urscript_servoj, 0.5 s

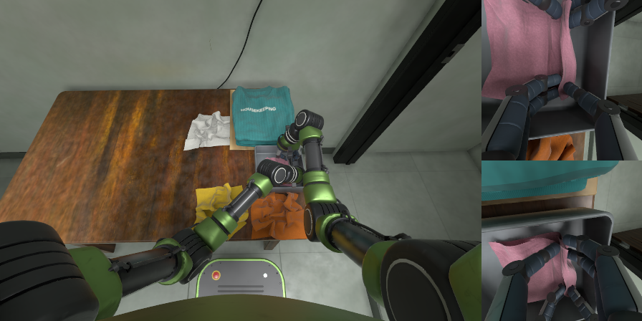R joints 2 20 75 29 -97 91, 585 -211 33, -2 -19 -98, 3 -98 19, 4, tips 0 -11 144, 12 10 145, -12 10 146. L joints -44 13 79 34 -48 114, 483 -212 34, 31 -19 -93, -4 -98 18, 3, tips 0 11 145, 12 -9 146, -12 -9 146. Torso joints 621. Base. Head 0 60. Camera 100 -1 859, 50 0 -87, 0 -100 0
servoj([0.0294, 0.3513, 1.3101, 0.5043, -1.6935, 1.5803]) # right
rq_move(247) # right
set_thumb([0.000, -0.011, 0.144]) # right
set_index([0.012, 0.010, 0.145]) # right
set_middle([-0.012, 0.010, 0.146]) # right
servoj([-0.7648, 0.2252, 1.3834, 0.5862, -0.8411, 1.9820]) # left
rq_move(248) # left
set_thumb([0.000, 0.011, 0.145]) # left
set_index([0.012, -0.009, 0.146]) # left
set_middle([-0.012, -0.009, 0.146]) # left
set_torso([0.621])
set_base([0.000, 0.000, 0.0000])
set_head([-0.0007, 1.0493])

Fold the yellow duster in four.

servoj([0.0345, 0.3513, 1.3227, 0.5049, -1.7075, 1.5829]) # right
rq_move(218) # right
set_thumb([0.000, -0.019, 0.146]) # right
set_index([0.012, 0.018, 0.147]) # right
set_middle([-0.012, 0.018, 0.146]) # right
servoj([-0.7688, 0.2291, 1.3931, 0.5763, -0.8495, 1.9957]) # left
rq_move(217) # left
set_thumb([0.000, 0.019, 0.146]) # left
set_index([0.012, -0.017, 0.147]) # left
set_middle([-0.012, -0.018, 0.147]) # left
set_head([0.0020, 1.0492])
